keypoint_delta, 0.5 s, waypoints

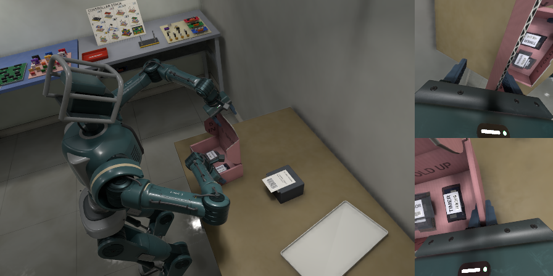R -68 1080 906, 46 86 22, 43 0 -90, 9. L -24 878 1088, 35 92 18, -83 39 -39, 74. Base. Camera 1113, -8 67 74, 99 12 0

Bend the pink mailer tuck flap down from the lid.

R500507499503500492495500508 L484537493453512478519500508 B500500500
